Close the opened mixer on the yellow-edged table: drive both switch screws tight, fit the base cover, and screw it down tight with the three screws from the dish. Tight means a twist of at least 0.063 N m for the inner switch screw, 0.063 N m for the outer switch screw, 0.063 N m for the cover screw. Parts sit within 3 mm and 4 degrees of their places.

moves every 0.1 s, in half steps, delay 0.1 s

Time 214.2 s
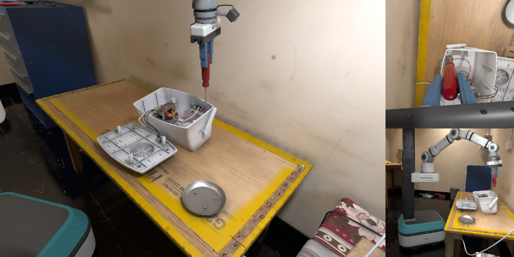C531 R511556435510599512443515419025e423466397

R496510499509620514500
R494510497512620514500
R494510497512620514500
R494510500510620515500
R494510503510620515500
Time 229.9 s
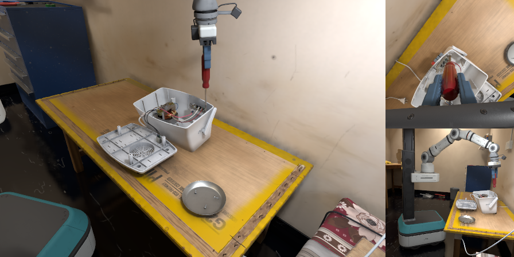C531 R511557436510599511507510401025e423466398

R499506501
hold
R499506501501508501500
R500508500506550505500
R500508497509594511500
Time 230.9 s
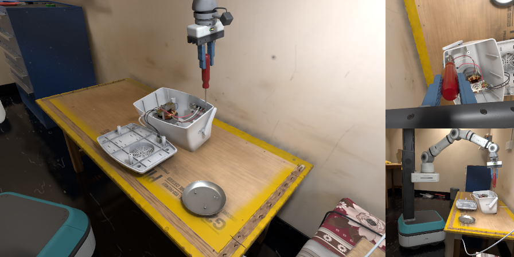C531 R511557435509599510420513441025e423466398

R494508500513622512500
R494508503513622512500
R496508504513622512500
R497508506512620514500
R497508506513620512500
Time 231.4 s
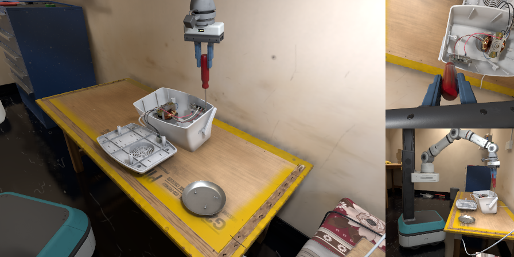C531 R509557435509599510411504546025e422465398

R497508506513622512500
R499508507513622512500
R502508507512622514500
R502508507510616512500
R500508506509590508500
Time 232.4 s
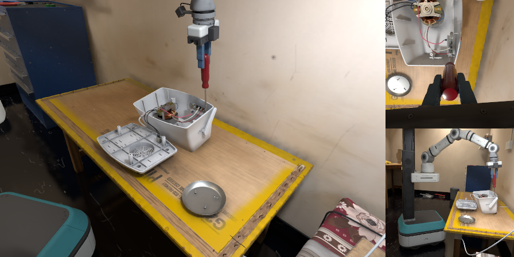C531 R509557437508599511555487582025e423465398

R501508501504542504500
R501508501504542504500
R503508503504542504500
R501508501504540504500
R501508501504540504500
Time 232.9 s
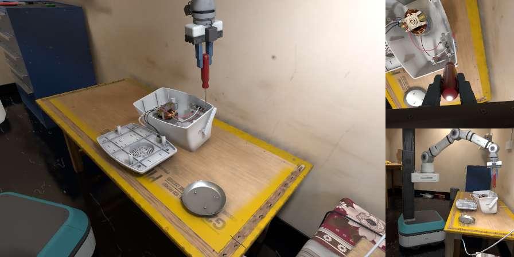C531 R509557437508599511582487556025e423466399

R501508501506542505500
R501508501506542505500
R501508501506542505500
R501508501506542505500
R501508501506542505500
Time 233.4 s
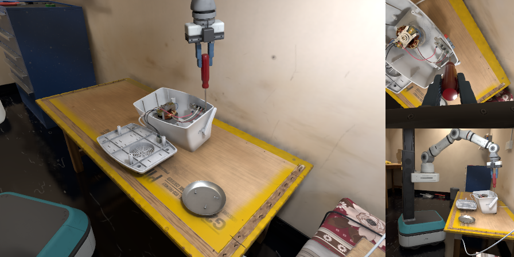C531 R509557437508599511597489523025e423466399

R501508501506542505500
R503508503505542507500
R501508501505542507500
R501508501504542504500
R500508500504542504500
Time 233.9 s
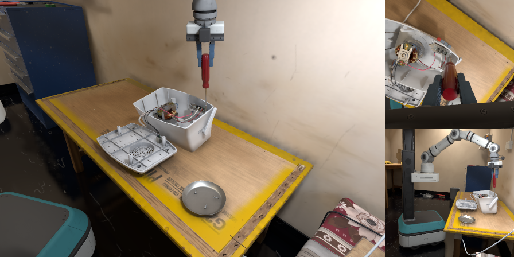C531 R510557438508599511599493487025e423467399

R503508500506542505500
R503508500506542505500
R503508500506546505500
R503508500509574508500
R503508497509596511500
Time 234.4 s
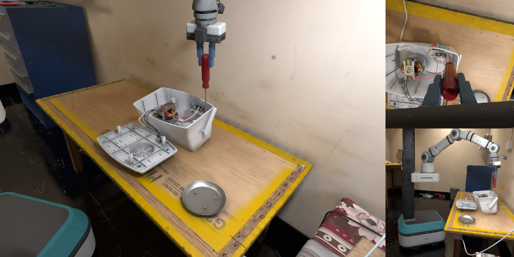C531 R510557437509599511587498451025e423467398

R501502499507570507500
R500498500503522503500
R497496503497460497500
R496496504493412490500
R494498503491390489500
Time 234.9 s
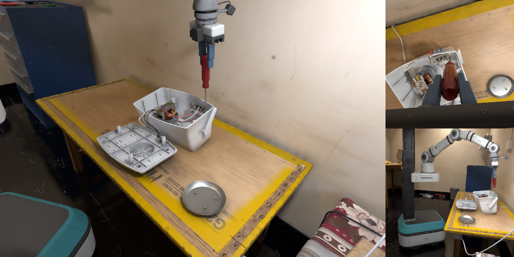C531 R511557437508599511567503426025e423467398

R494500500490384488500
R496500499490384488500
R494498500490384488500
R494498500490384488500
R494500497490384488500
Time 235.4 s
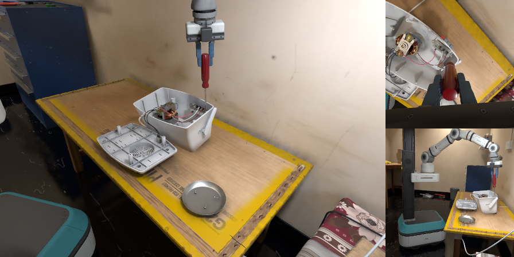C531 R509557437508599511597490521025e423466398

R496500496490386488500
R497500494490386488500
R497500494488384489500
R498500493488384489500
R500500494490384488500
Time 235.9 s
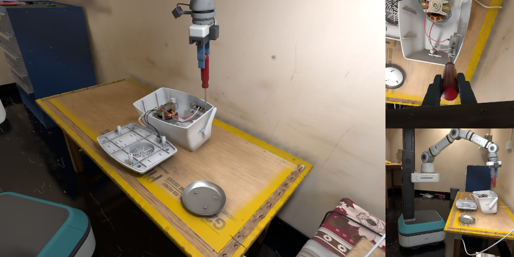C531 R508557436508599511527488595025e422465398

R501500496490384488500
R501498496490384488500
R503500494490384488500
R504498496490384488500
R506498497490384488500
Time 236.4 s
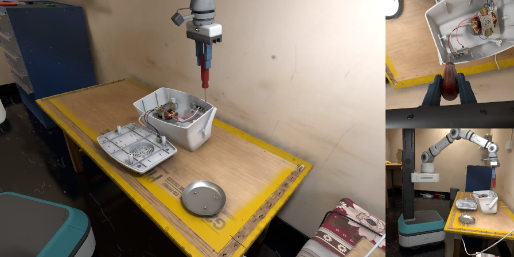C531 R509557435508599510428499570025e422464397

R506500500490384488500
R504500498491386486500
R504498501491386486500
R504498501490384488500
R506498503490384488500
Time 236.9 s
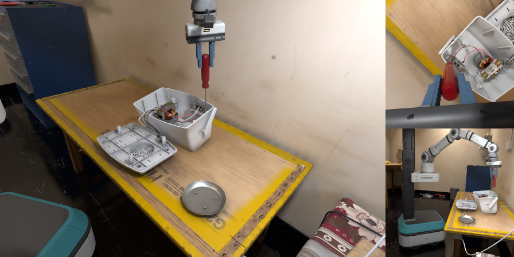C531 R510557435509599511405512471025e423465397

R504498504490384488500
R503498506491384486500
R502500504490388488500
R500498503493414490500
R500500503495444493500
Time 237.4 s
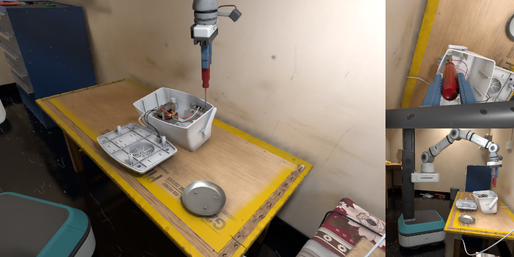C531 R511557436509599511481513403025e423466398

R500504503498472496500
R501508501
R501510501
hold
hold
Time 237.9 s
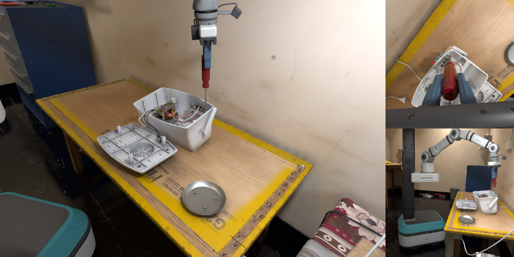C531 R511557436509599512507511401025e424467398

R500506500
R501502499
R500502497
R501502496
hold
R501504499
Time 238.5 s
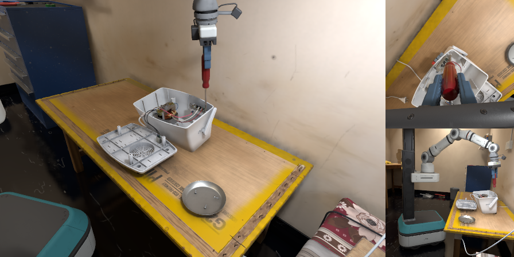C531 R511557436509599512507512401025e423466397

R500502503
hold
R500502503
hold
hold
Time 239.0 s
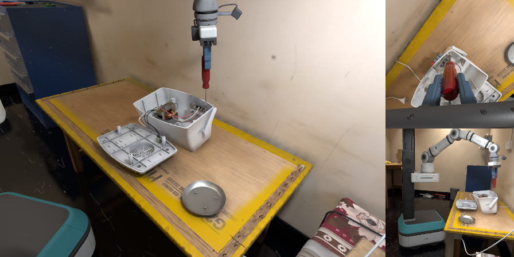C531 R511557436509599511507511401025e424467398

R500504503
R500508503501508501500
R500508500506548505500
R500510497510592510500
R498510496513614512500
R497510497512620514500
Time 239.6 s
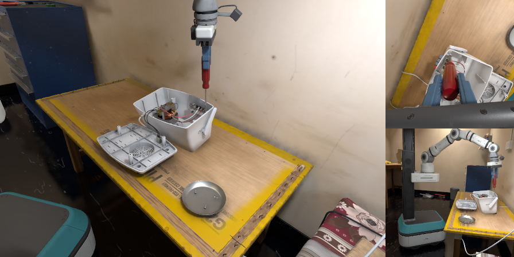C531 R511557436509599511473513404025e423466398

R497510497512622514500
R501500501500496500500
hold
hold
hold
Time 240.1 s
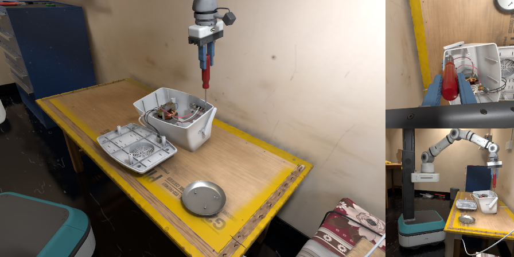C531 R511557435509599511437514424025e423466397

hold
R500496500
R499488499501496499500
R497472497498478496500
R496458496496458496500
R487456505494446495500
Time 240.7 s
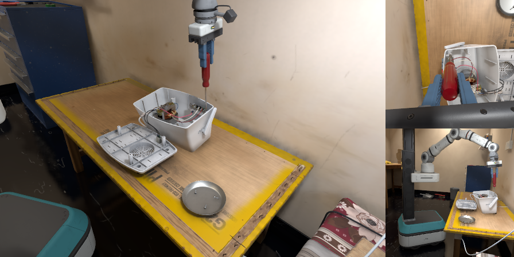C531 R511555435510599511442515420025e422464397

R478464515494444495500
R456476538494446495500
R443490556496446496500
R444502554497446494500
R458510543497450494500
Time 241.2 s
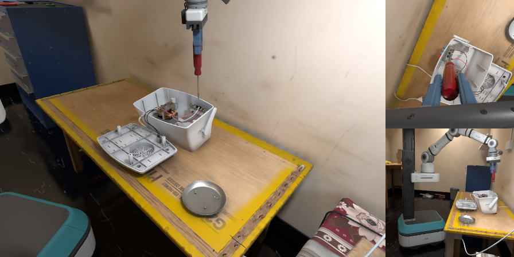C531 R502547442509599511489512401025e416457399

R477508525497468497500
hold
hold
hold
hold
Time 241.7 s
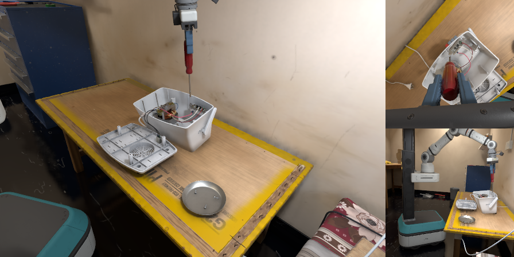C531 R496548448509599511514510401025e413455402

R500504500
R500506500
R499508501501500499500
R499508501
R500510500
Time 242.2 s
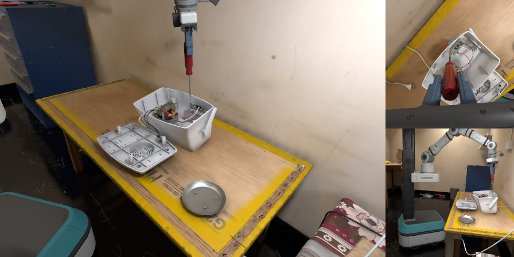C531 R496550448509599512513511401025e413455402

R500510500
R500510500
R501508501
R501508501
R501508501
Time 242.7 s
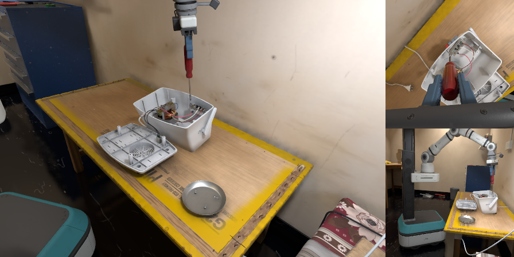C531 R496553448509599512513511401025e414456402

hold
hold
hold
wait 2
R499502499
R499506499
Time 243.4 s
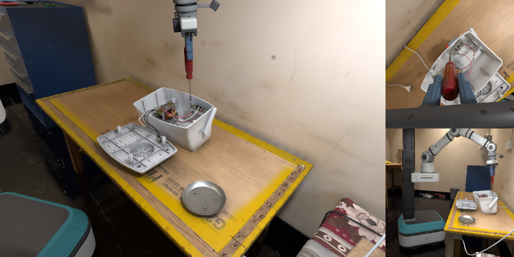C531 R496554448510599512513511401025e414457403

R501508499
R503510500
hold
R499502501
hold
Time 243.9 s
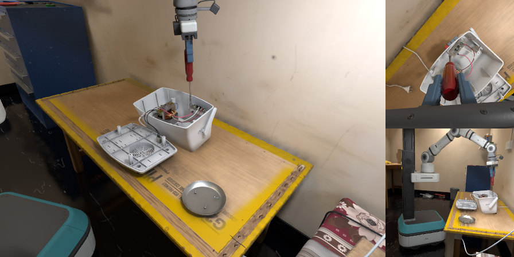C531 R497556448510599512513511401025e415458403

hold
R500502500
R500506500
hold
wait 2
R501508501500508500500
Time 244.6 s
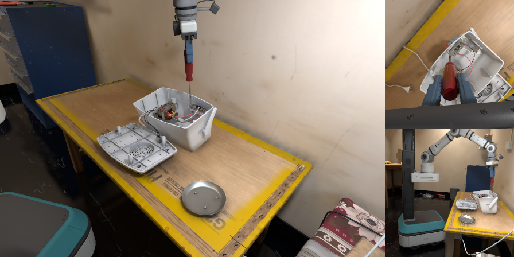C531 R496556448510599512513511401025e415458403

R501508499503548506500
R500508497509592511500
R498508496510614512500
R497508494510620512500
R496508496510620512500
